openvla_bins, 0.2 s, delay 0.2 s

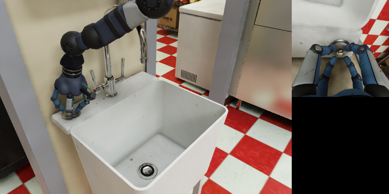R -268 40 796, -24 77 59, -96 -10 -26, 33, tips 0 -25 147, 25 0 146, 0 25 146, -25 0 146. Base. Camera 1364, -1 -83 -56

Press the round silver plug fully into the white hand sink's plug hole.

128 128 128 128 128 128 45 128 133 128 124 128 128 128 124 128 132 128 128 128 128 128
